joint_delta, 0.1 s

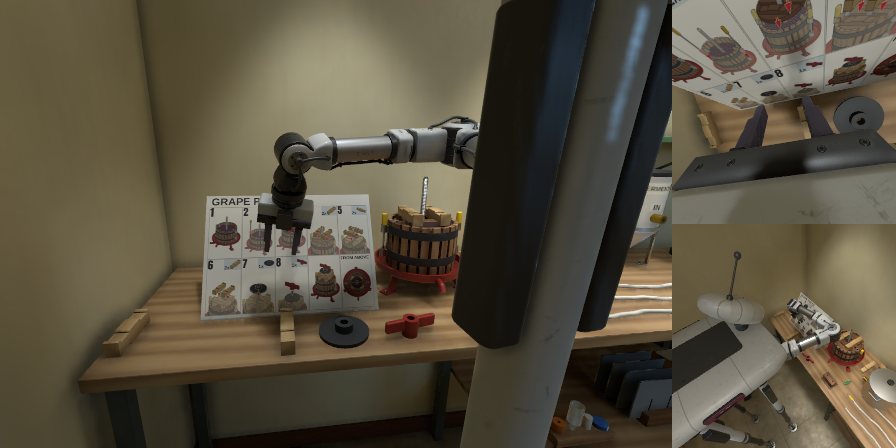R joints 27 97 -90 122 -104 82 107, 655 252 171, 33 10 -94, -15 -98 -16, 49. Torso joints 679. Base. Camera -17 314 407, 93 -26 -26, -27 -96 1

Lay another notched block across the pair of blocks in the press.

R401477474449463489556500 B500500500
